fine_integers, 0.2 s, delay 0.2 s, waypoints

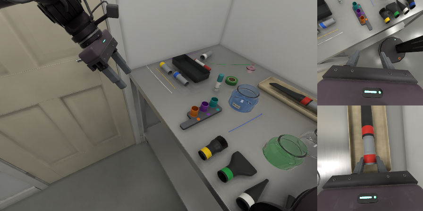R 348 -808 891, 52 3 -86, 30 -94 15, 34. L 504 -7 1105, -15 -47 -87, -96 29 0, 62. Base. Camera 132 -23 1364, 66 -16 -73, -24 -97 0
34771,-80762,89082,29180,5150,8190,3449,50363,-747,110533,16039,-21625,4200,6238,0,0,0

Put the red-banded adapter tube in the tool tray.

34747,-80820,88605,29211,5132,8136,0,50359,-706,110539,15889,-21699,4215,6238,-35,-15,-2
